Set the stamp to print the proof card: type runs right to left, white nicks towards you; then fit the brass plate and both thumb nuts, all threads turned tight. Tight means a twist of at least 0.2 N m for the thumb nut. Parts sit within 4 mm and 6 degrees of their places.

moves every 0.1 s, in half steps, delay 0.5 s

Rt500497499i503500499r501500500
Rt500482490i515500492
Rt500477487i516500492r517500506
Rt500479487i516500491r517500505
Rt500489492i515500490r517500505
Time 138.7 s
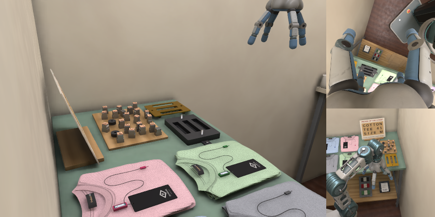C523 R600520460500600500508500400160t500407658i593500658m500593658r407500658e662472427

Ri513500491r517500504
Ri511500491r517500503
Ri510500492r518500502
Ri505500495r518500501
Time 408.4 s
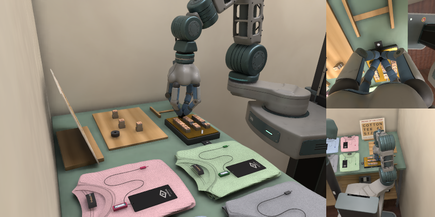C523 R518575434500600500589500455013t500484657i516500657m500516657r484500657e570472466

R500508500r500500501
hold
R500508500500504498500i501500500r503500501
R500508500500518498500t500505498i493500497m500493497r506500497
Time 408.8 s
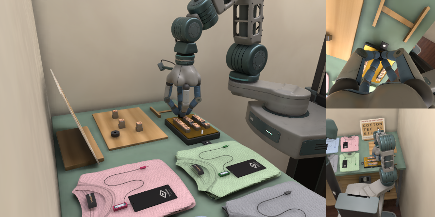C523 R518576434500600501600500509013t500484657i516500657m500516657r484500657e569472466

R500508502500538500500
R500508502500568500500i492500497m500492497r506500497
R500508500500594500500t500505497i492500496m500492496r507500496
R500508500502606500500i493500497m500492496r506500497e496504499
R500508500502608500500t500504498i492500496m500492496r508500496
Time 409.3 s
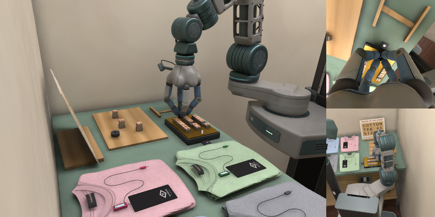C523 R518576433500600500600500507013t500484657i516500657m500516657r485500657e569473466

R500508500500608500500t500505498i491500496m500491496r509500496
R500508500500610500500i490500495m500490495r510500495
R500508500500610500500t500506497i488500494m500488494r511500494
R500508500500610500500t500507496i487500493m500487493r512500493
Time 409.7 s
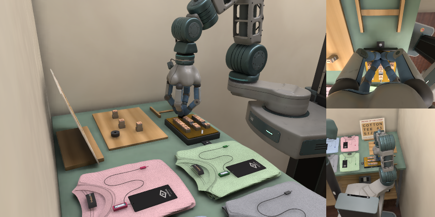C523 R518576434500600500590500456006t500487656i513500656m500513656r487500656e570472466

R500508500500608500500t500508496i486500492m500486492r513500492
R500508500502608500500i485500492m500485492r514500492
R500508500502608500500t500509495i484500491m500484491r516500491
R500508500500606500500t500510494i483500490m500483490r517500490
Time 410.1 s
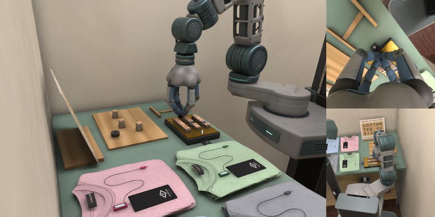C523 R518576434500600500533500406006t500487656i513500656m500513656r487500656e570473466

R500508500500592500500t500511494i482500489m500482489r518500489
R500508500500574500500i481500488m500481488r519500488
R500508500500564500500t500512493i480500487m500480487r520500487
R500508500500562500500t500513493i479500487m500479487r521500487
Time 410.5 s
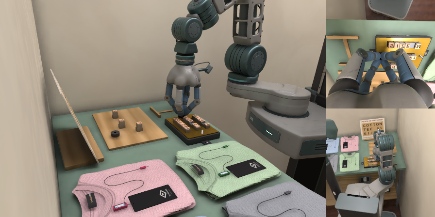C523 R518576434500600500458500409006t500487656i513500656m500513656r487500656e570472465

R500508500500564500500t500514492i478500486m500478486r522500486
R500508500500564500500i477500485m500477485r523500485e494500499
R500508500500564500500t500515491i476500484m500476484r524500484
R500508500500562500500t500516490i475500483m500475483r525500483
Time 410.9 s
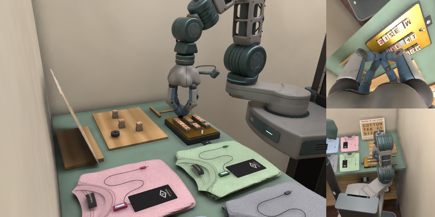C523 R518576434500600500414500449006t500487655i513500656m500513656r487500656e571472463

R500508500502562500500i474500482m500474482r526500482
R500508500500562500500t500517489i473500481m500473481r527500481
R500508500500564500500t500518489i472500480m500472480r528500480
R500508500500564500500t500519488i471500479m500471479r529500479
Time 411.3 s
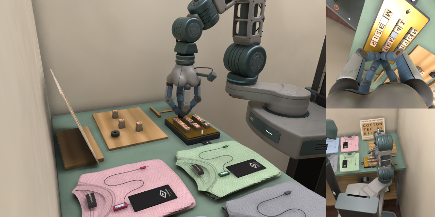C523 R518576434500600500400500491006t500487655i513500656m500513656r487500656e571472463

R500508500500564500500
R500508500500562500500
R500508500500562500500
R500508500500564500500
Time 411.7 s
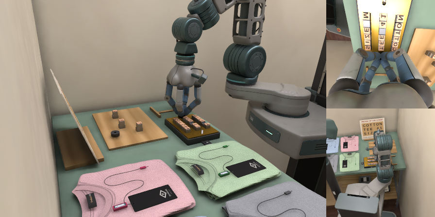C523 R518576434500600500406500534006t500487655i513500656m500513656r487500656e571472462

R500508500500564500500
R500508500500564500500
R500508500500564500500
R500508500500560500500
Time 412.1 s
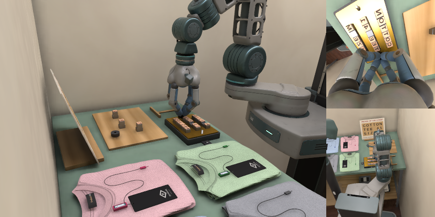C523 R518576434500600500430500571006t500487655i513500656m500513656r487500656e572471461

R500508500500548500500e495500497
R500508500500534500500e494500499
R500500500500492500500e502500498
hold
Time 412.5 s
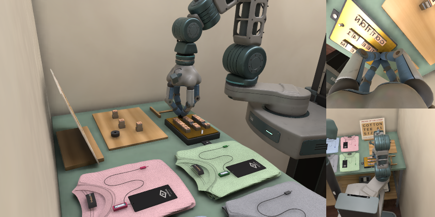C523 R518576434500600500467500594006t500487655i513500656m500513656r487500656e572471459

hold
hold
R500500500500502500500
R500502500500506500500
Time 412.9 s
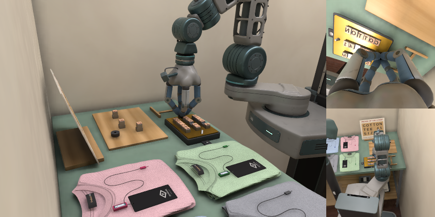C523 R518576434500600500493500600006t500487655i513500656m500513656r487500656e573471459

R500502500500520500500
R500504500500532500500
R500504500500528500500
R500504500500518500500
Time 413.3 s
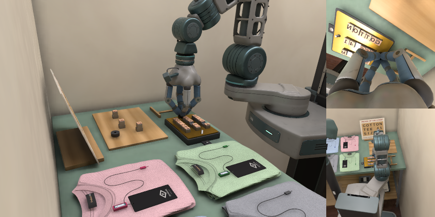C523 R518576434500600500485500599006t500488655i512500656m500512656r488500656e573471458

hold
hold
R500500500
R500494500t500512493i479500487m500479487r521500487
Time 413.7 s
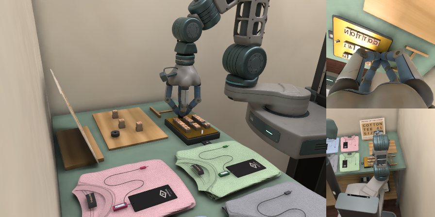C523 R518576434500600500500500600006t500488655i512500656m500513656r488500656e573471458

R500492500t500502499i494500497m500494497r506500497
R500488500t500495502i504500502m500504502r496500502
R500482500t500494502i506500502m500506502r494500502
R500480500
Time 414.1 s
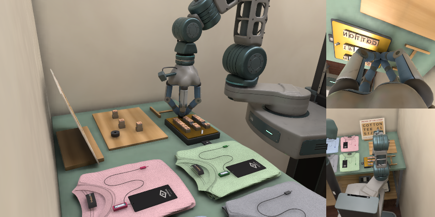C523 R518576434500600500504500600006t500488655i512500656m500513656r488500656e573471457

Ri504500501m500504501r496500501
R500496500m500501500
hold
Rt500501500
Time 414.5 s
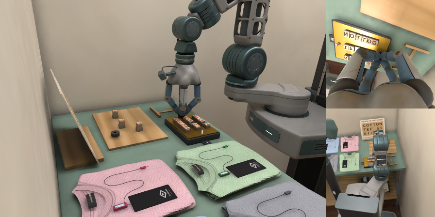C523 R518575434500600500505500600008t500486656i513500656m500513656r487500656e574471458

R498500498500498500500t500494500i506500500m500506500r494500500
R489494494500484500500t500489500i511500500m500511500r489500500
R477488487500464500500t500490500
R458488477500434500500
R437492465500408500500
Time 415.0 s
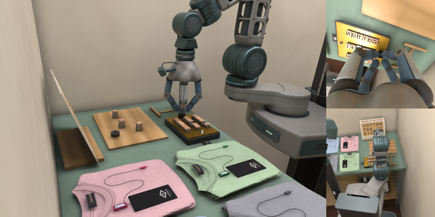C523 R518573434500600500505500600017t500482657i518500657m500518657r482500658e575471458

R418494455500396500500
R406496447500394500500
R403498444500394500500
R403500444498394500500
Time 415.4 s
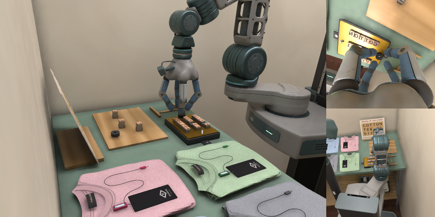C523 R514571432500600500487500599036t500472657i527500657m500527657r473500658e573471458

R402502446498394500500
R404504447498394502500
R413506450498394502500
R425508455498400502500
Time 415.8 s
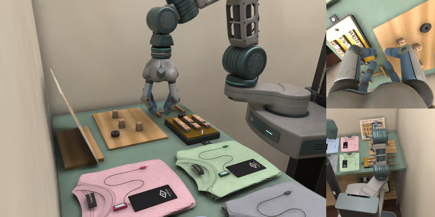C523 R497570422500600500423500564038t500471657i529500657m500529657r471500658e558473451

R446510469498422502500
R465512481500446502500
R484508491500472502500
hold
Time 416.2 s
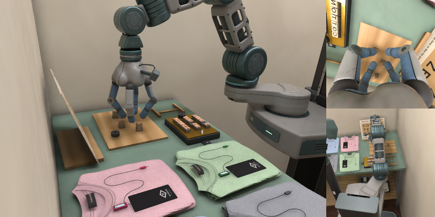C523 R477570411501600500400501492038t500471657i529500657m500529657r471500658e540481441

hold
hold
hold
hold
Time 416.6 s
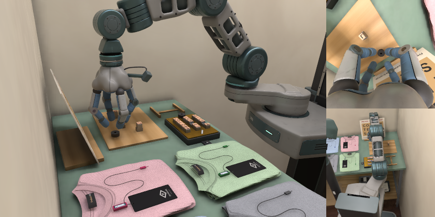C523 R467573405501600500417501444038t500471657i529500657m500529657r471500658e530490434

hold
R500508500
R500518500
R500528502
R500530502
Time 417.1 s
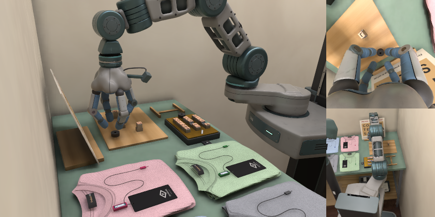C523 R466573405500600500418500443038t500471657i529500657m500529657r471500658e530490434

R500526500
R500520498e497510505
R500514500
R500508502
hold
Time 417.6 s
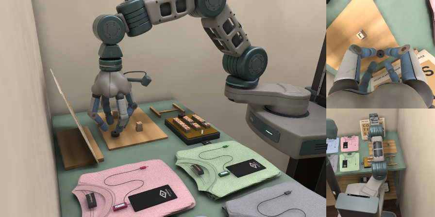C523 R466576405500600500418500443038t500471657i529500657m500529657r471500658e529491434

hold
hold
Rt500505500i495500500m500495500r505500500
hold
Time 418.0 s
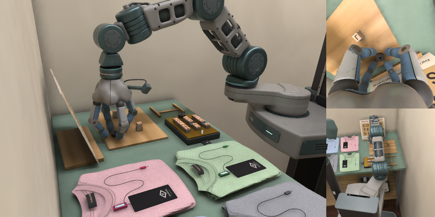C523 R466581405500600500418500443038t500471657i529500657m500529657r471500658e528493434

Rt500505500i495500500m500495500r505500500
Rt500505500i495500500m500495500r505500500
Rt500502500i497500500m500498500r503500500
Rt500506497i491500496m500491496r510500496
Rt500502500i497500500m500497500r503500500
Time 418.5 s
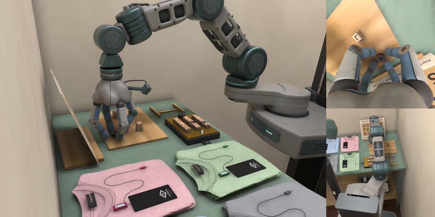C523 R466581405500600500418500443037t500472657i528500657m500528657r472500658e528493434

Rt500505498i492500497m500492497r508500497
Rt500510495i484500492m500484492r516500492
Rt500515492i476500487m500477487r523500487
Rt500512494i480500489m500480489r520500489
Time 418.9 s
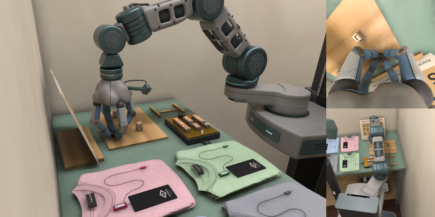C523 R466581405500600500418500443025t500478657i522500658m500522657r478500658e528493434

Ri482500490m500482490r518500490
Rt500511495
hold
hold
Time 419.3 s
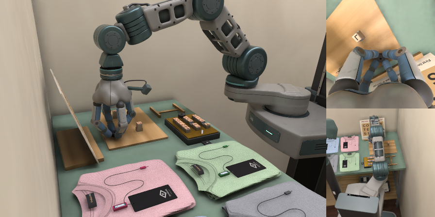C523 R466581405500600500418500443020t500481656i520500657m500520657r481500657e528493434

R500486500
R500472500
R500460500
R502458500500498500500
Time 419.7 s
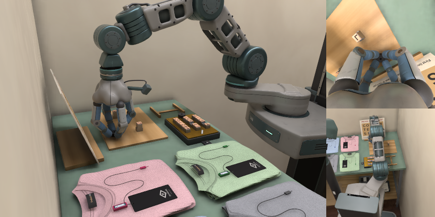C523 R466581405500600500418500443018t500481656i519500656m500519656r481500656e528493434

R512468499500484500500
R527480500500464500500
R554490502500436500500
R580494503500412500500
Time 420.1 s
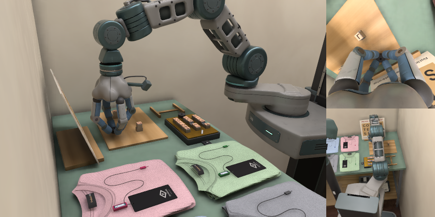C523 R466577405500600500418500443018t500481656i519500656m500519656r481500656e529492434

R605494501500400500500
R617496501500396500500
R621498502500396498500
R624498503502396498500
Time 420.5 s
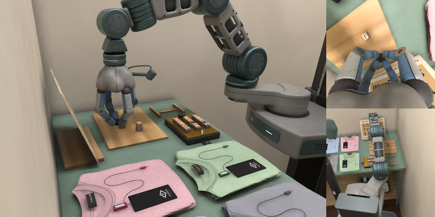C523 R470572405500600500430500429018t500481656i519500656m500519656r481500656e532489436

R624500503502396498500
R621502502502396498500
R609504501500396498500
R592506500500402498500
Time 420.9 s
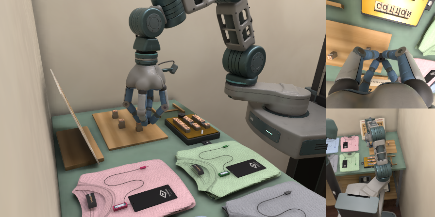C523 R492571405499600499495499400018t500481656i519500656m500519656r481500656e546480442

R568508501502424498500
R541508501502448498500
R518510500500474498500
R506510499
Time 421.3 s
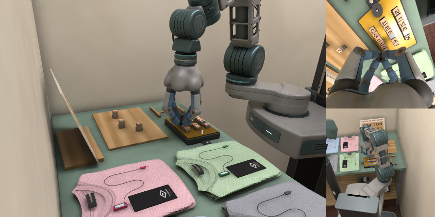C523 R518571405499600500565500424018t500481656i519500656m500519656r481500656e562474451

R500510500
R500508500
hold
R500500500500500500500
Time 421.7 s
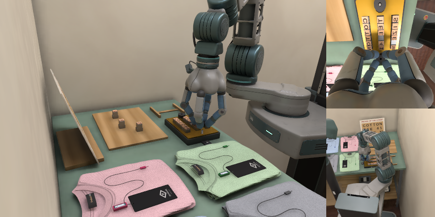C523 R531573406500600500593500464018t500481656i519500656m500519656r481500656e568472456

hold
hold
R500502500
R500504500
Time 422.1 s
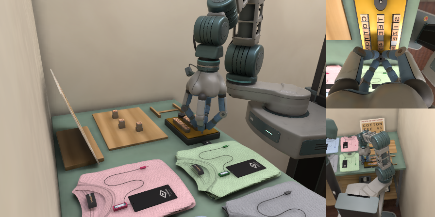C523 R531575406500600500594500465018t500481656i519500656m500519656r481500656e568472455

R500508500
R500510500
R500510500
R500510500
R500508500
hold
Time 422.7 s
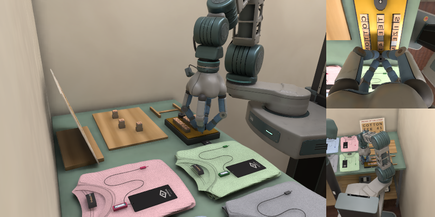C523 R531575406500600500594500465018t500481656i519500656m500519656r481500656e568473455

R500500500
hold
hold
hold
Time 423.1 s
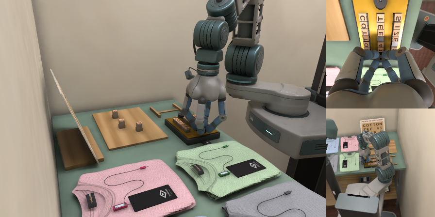C523 R531577405500600500594500465018t500481656i519500656m500519656r481500656e567473454

hold
hold
R498500500t500507497i487500494m500488494r512500494
Rt500502499i496500498m500496498r504500498
Rt500499500i501500500m500501500r499500500
Rt500498500i502500500m500502500r498500500
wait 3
R500494500
R500488500500496500500
R500482500502482500500
R500480500502472500500t500499500i501500500r499500500
R500486500500480500500t500498500i502500500m500501500r498500500
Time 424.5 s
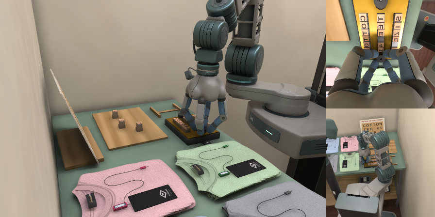C523 R531577405500600500594500465024t500479656i521500657m500522657r479500657e567473454

R500496500500492500500t500498501m500502501r498500501
Rt500498501i502500501r498500501
hold
R500500500500490500500t500506501i495500501m500496501r504500501
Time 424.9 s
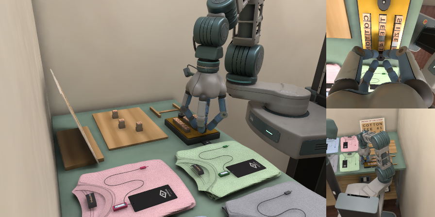C523 R531575406500600500596500473024t500479656i521500657m500522657r479500657e568473455

R500500500500446500500t500509500i490500500r505500500
R500502500500402500500t500505500i495500500m500495500r505500500
R500502500500382500500t500505500i494500500m500494500r506500500
R500500500500388500500t500501500i498500499m500498499r502500499
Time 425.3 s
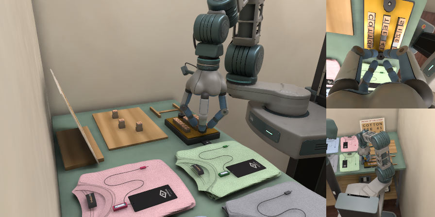C523 R531574405500600500598500479027t500477657i523500657m500523657r477500657e568472455

R500500500500430500500t500506497i490500495m500490495r509500495
Rt500502499i498500499m500497499r502500499
Rt500506497i491500496m500490496r509500496
Rt500509496i486500493m500486493r514500493
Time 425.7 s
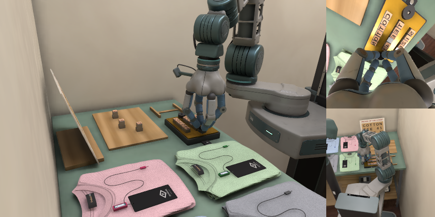C523 R531574406500600501596500526016t500484657i517500658m500519658r481500658e568472455

Rt500511494i483500491m500483491r517500491
Rt500506497i490500495m500490495r510500495
R502502500t500499500i500500499m500499499r501500500
R502510500t500494502i506500502m500506502r494500503
